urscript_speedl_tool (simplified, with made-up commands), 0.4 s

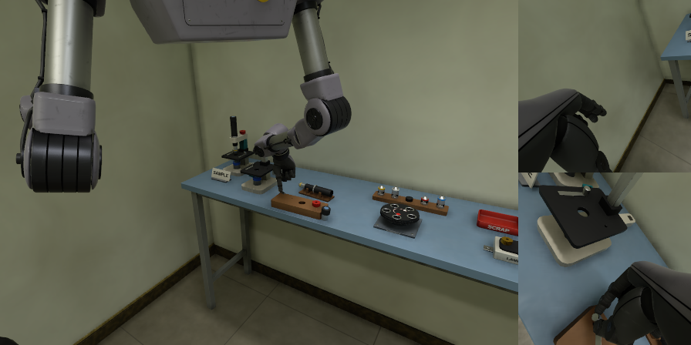R 62 504 1085, 0 96 -29, 25 28 93, 0, tips 14 36 124, 21 56 126, 5 44 68, -11 41 61, -27 38 55. L -518 306 790, 1 100 1, 46 1 -89, 96, tips 15 12 123, 26 -105 124, 5 -106 125, -16 -106 122, -40 -102 103. Base. Camera 561, -2 37 93, 100 4 0

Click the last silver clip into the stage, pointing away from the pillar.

right: speedl(in_tool([-0.007, 0.001, 0.003, 0.16, 0.33, -0.52]), a=5)
right: rq_move(255)
right: set_thumb([0.000, 0.000, 0.000])
right: set_index([0.000, 0.000, 0.000])
right: set_middle([0.000, 0.000, 0.000])
right: set_ring([0.000, 0.000, 0.000])
right: set_little([0.000, 0.000, 0.000])
left: speedl(in_tool([0.000, 0.000, 0.000, 0.00, 0.00, 0.00]), a=5)
left: rq_move(0)
left: set_thumb([0.000, 0.000, 0.000])
left: set_index([0.000, 0.000, 0.000])
left: set_middle([0.000, 0.000, 0.000])
left: set_ring([0.000, 0.000, 0.000])
left: set_little([0.000, 0.000, 0.000])
set_base([0.000, 0.000, 0.000])
